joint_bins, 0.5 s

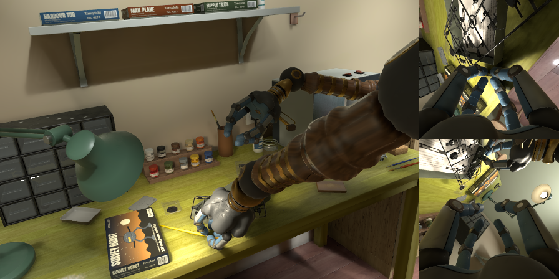R joints 35 25 -61 92 60 -51 -38, 761 80 235, 43 78 -45, 26 37 89, 41, tips 0 -30 178, 31 0 179, 0 31 179, -31 0 179. L joints 57 66 -126 86 29 -24 102, 753 290 24, 57 -23 -79, -75 -54 -38, 16, tips 0 17 179, 18 0 179, 0 -18 179, -17 -1 179. Torso joints 470. Camera 385 934 574, 45 -82 -35, -89 -45 -8

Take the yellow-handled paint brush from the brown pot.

128 128 128 128 128 128 128 54 128 128 128 128 128 128 128 128 128 128 128 128 128 128 128 128 128 128 128 0 128 122 128 122 128 128 128 134 128 134 128 127 128
